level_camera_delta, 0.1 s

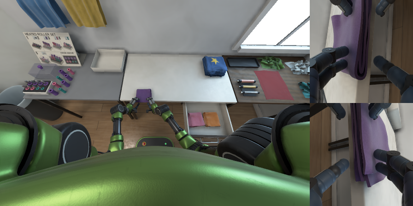R -60 854 395, -53 39 75, 0 -89 45, 38, tips 0 -28 146, 12 27 147, -12 29 147. L -153 855 394, 53 39 75, 0 89 -46, 38, tips 0 28 146, 12 -27 147, -12 -28 147. Base. Head 0 66. Camera 1640, 0 91 41, 100 0 0

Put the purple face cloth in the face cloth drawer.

R500494503500500500491t500505500i500495500m500495500 L500494503500500500491t500495500i500505500m500506500 B500500500
